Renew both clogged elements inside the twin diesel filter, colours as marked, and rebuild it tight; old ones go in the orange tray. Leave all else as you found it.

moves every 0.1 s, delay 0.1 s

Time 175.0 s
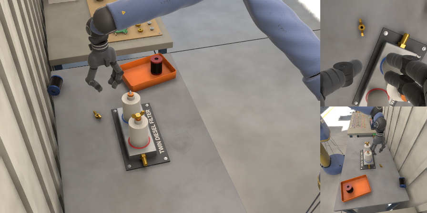C544 R447746534502600500583499556030t500474675i515526677m485527677e560629528

R476543507500490502500t500512497i500490498m500490498e470539495
R481545506500491502500t500499500i500500501m500500501e473538497
R487545504500494502500t500504500i500496500m500496500e477536501
R493542502500497501500t500492503i500505502m500504502
R498532501
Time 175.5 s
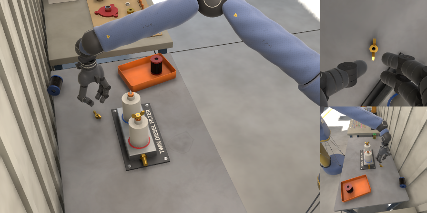C544 R434773537502600500573499569019t500480675i515521677m485521677e544649524

R501521500t500495502
R503508500500500502500
hold
R502498499
hold
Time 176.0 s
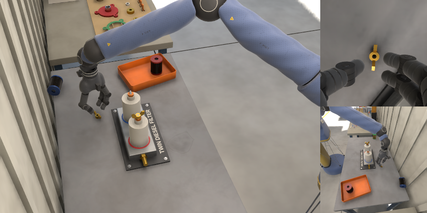C544 R434779537500600500572500569027t500475677i515524678m485523678e544652526

hold
R501498500
hold
R501498500
R501498500
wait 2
R501504500500501500500
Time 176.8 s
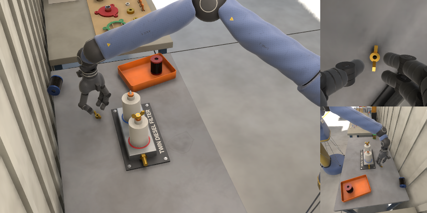C544 R434779537500600500572500569027t500475677i515524678m485523678e543652526

R501511501500502500500
R501519501500502500500
R502523501500502500500
R502519500
R502511499t500504500i500496500m500496500
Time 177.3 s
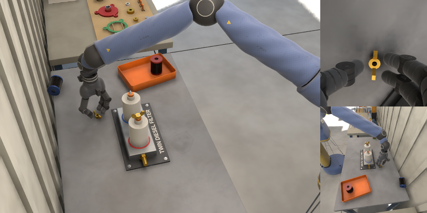C544 R434787538501600500574500567027t500475677i515524678m485523678e541657526

R502504499t500505500i500495500m500495500
Rm500495500
R502504500t500505500i500495500m500495500
R502504501t500505500i500495500m500495500
Rt500505500i500495500m500495500
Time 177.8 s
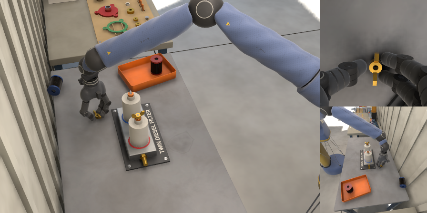C544 R433790537500600500574500567018t500479677i515520678m485518678e541658527

Rt500505500i500495500m500495500
Rt500505500i500495500m500495500
Rt500501500i500499500m500499500
Rt500506497i500497498m500496498
Rt500511495i500493497m500492496
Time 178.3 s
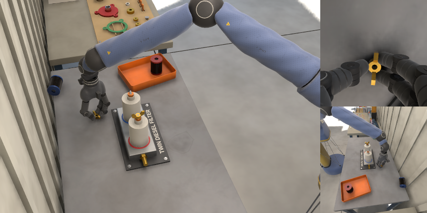C544 R433790537499600499574501567011t500481677i515515678m485514679e541658527

R503502502t500516494i500490496m500489496
R503493501t500514494m500490496
R504482501t500514495
R506465499t500513495i500490496
R509452497e508481497
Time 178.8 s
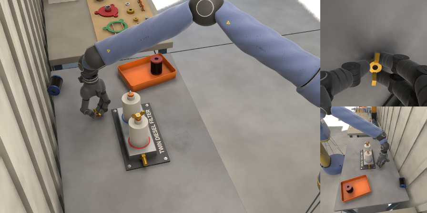C544 R434786538500600500575500567008t500483676i515514678m485513678e542656527

R513446495e511477498
R517447494e514474498
R522449494500499499500e517472499
R526451495
R529453493500499499500
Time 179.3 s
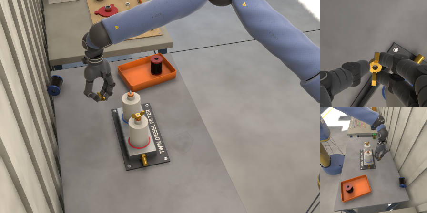C544 R443759535500600500574501567008t500483676i515514678m485513678e553639529

R532455492
R535457492501499499500
R538461491
R540469490500499499500
R539480491
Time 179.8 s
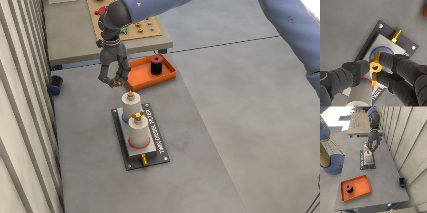C544 R463736530499600500573501569008t500483676i515514678m485513678e575619535

R531497493
R522511494500499499500
R512518497e496512511
R505517499
R502509499
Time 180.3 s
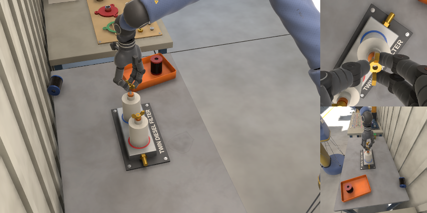C544 R473740528500600500572500569008t500483676i515514678m485513678e581618541

hold
hold
hold
hold
R501501499
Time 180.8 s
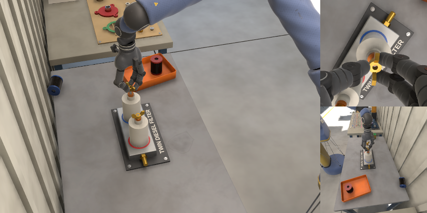C544 R473742528500600500572500569008t500483676i515514678m485513678e580619542

R501502498
R501503498
R501503498
R502504499
R502504500
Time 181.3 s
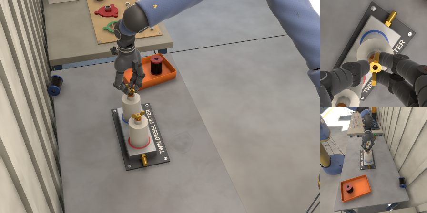C544 R472744527500600500572500569008t500483676i515514677m485513678e579620542

R502504499
R501503499
hold
R501498499
hold
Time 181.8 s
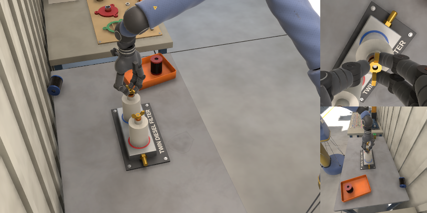C544 R472745527500600500572500569008t500483676i515514677m485513678e579621542

hold
R502498499
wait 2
R502498499500515500500
R502498499500529500500t500519491i500484493m500484493
R502498499500534500500t500523488i500481491m500481491
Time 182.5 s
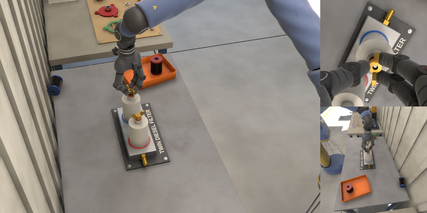C544 R472746527500600500582500558008t500483676i515514677m485513678e579622543

R502499499500532500500t500518492i500485494m500485494
R502498498500520500500t500506498i500495499m500495499
R502498498500508500500t500499500i500501500m500501500
Rt500498500i500503500m500503500
Rt500497500i500504500m500504500
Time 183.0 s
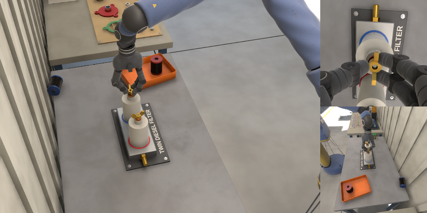C544 R472746527500600500597500524010t500482676i515515678m485514678e579626548

Rt500496500i500505500m500505500
Rt500488500i500513500m500513500
Rt500491500i500512500
Ri500508500
Rt500498500
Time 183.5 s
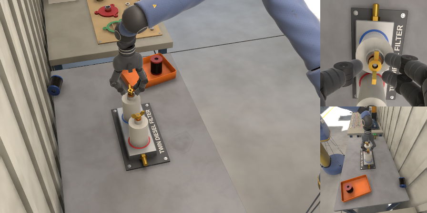C544 R472746527500600499597500524033t500471676i515527678m485526678e578626548

R502498500t500496500i500503500m500505500
R503497503
R504496506
R505496507
R506497508
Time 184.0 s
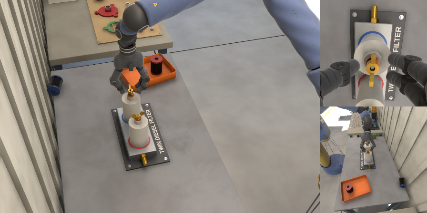C544 R473745529500600499597500524041t500467676i515531678m485531678e579626549

R510497515
R516497520
R524498514
R529498503t500501500
R527498488
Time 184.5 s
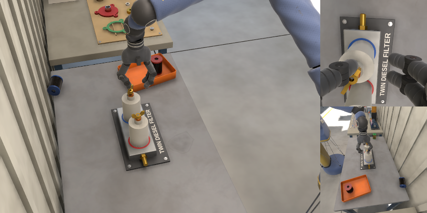C544 R481745536500600499597500524044t500465677i515531678m485532678e586626555

R519498477t500503500
R504499471t500503500
R490499472t500502500
R478500482
R472500495
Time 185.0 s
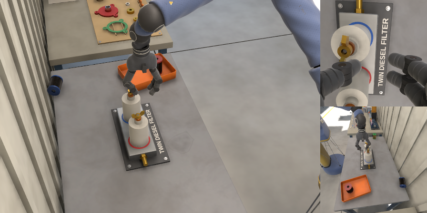C544 R484745524500600500597500524039t500470676i515531678m485532678e588625555

R475499511t500497500
R484499523t500496500
R499498528
R512497526
R524497516
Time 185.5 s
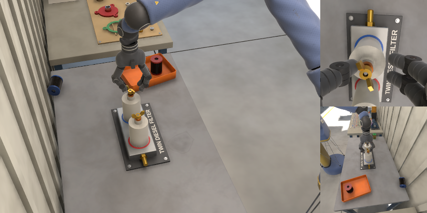C544 R476745533501600499597500524044t500465676i515531678m485532678e581626551

R530497504t500501500
R527498490501500500500t500502500
R519499478t500503500
R505499471t500504500
R492499471
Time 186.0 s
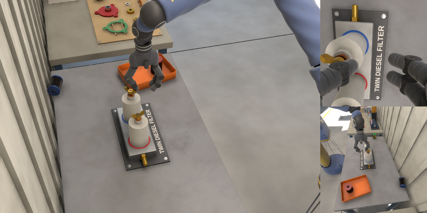C544 R487745530500600500597500524043t500466677i515531678m485532678e591625557

R480500480t500501500
R473500493
R475499509t500497501
R482498521
R496498528t500496501
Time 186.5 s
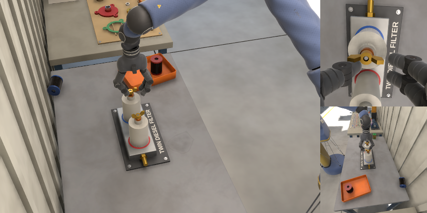C544 R476746527501600500597499524040t500469677i515531678m485532678e581625549

R510498528t500497500
R523497518
R530497505
R528498491t500503499
R521498479t500504499
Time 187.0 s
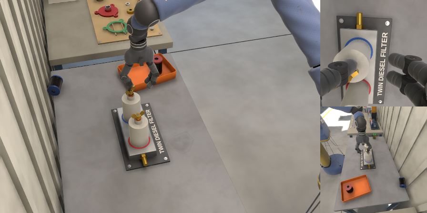C544 R484746535500600500597500524046t500463677i515531678m485532678e588626556

R507499472t500505499
R494499471
R481500479
R473500491
R474499507t500497501
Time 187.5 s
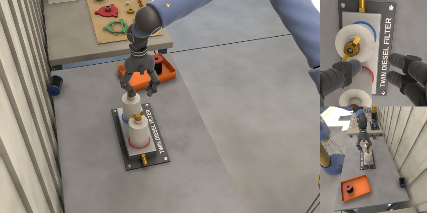C544 R481746524500600500597500524038t500471676i515531678m485532678e586625553

R481499520t500496501
R495498527t500496501
R508498528
R521497520t500499500
R529497508
